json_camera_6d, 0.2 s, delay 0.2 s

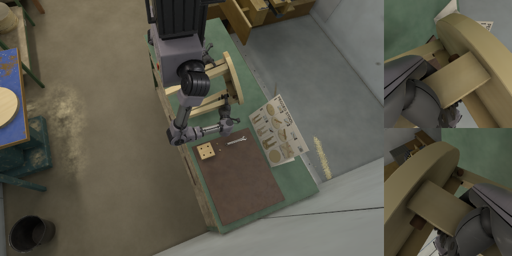R 214 -203 1410, -12 -98 -18, 22 -20 96, 0, tips 14 38 120, 22 59 123, 5 45 120, -11 53 122, -30 58 107. L 163 -396 1490, 28 52 -80, -45 -67 -59, 0, tips 14 -37 120, 21 -57 123, 5 -47 121, -11 -53 122, -30 -57 108. Base. Camera 2409, 5 -40 -92
{"right": {"position": [0.214, -0.203, 1.410], "rotation": [0.969, -0.075, -0.235, 0.216, -0.199, 0.956], "gripper": 0.000, "thumb": [0.014, 0.038, 0.120], "index": [0.022, 0.059, 0.123], "middle": [0.005, 0.045, 0.120], "ring": [-0.011, 0.053, 0.122], "little": [-0.030, 0.058, 0.107]}, "left": {"position": [0.163, -0.396, 1.490], "rotation": [0.846, -0.531, -0.048, -0.452, -0.667, -0.593], "gripper": 0.000, "thumb": [0.014, -0.037, 0.120], "index": [0.021, -0.057, 0.123], "middle": [0.005, -0.047, 0.121], "ring": [-0.011, -0.053, 0.122], "little": [-0.030, -0.057, 0.108]}, "base": [0.000, 0.000, 0.000]}

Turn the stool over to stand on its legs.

{"right": {"position": [0.218, -0.215, 1.378], "rotation": [0.853, -0.155, -0.498, 0.438, -0.304, 0.846], "gripper": 0.000, "thumb": [0.014, 0.050, 0.116], "index": [0.020, 0.044, 0.119], "middle": [0.005, 0.043, 0.119], "ring": [-0.011, 0.049, 0.120], "little": [-0.033, 0.055, 0.107]}, "left": {"position": [0.168, -0.408, 1.459], "rotation": [0.731, -0.610, -0.307, -0.671, -0.562, -0.483], "gripper": 0.000, "thumb": [0.014, -0.050, 0.116], "index": [0.020, -0.042, 0.118], "middle": [0.005, -0.046, 0.120], "ring": [-0.012, -0.053, 0.122], "little": [-0.029, -0.053, 0.108]}, "base": [0.000, 0.000, 0.000]}
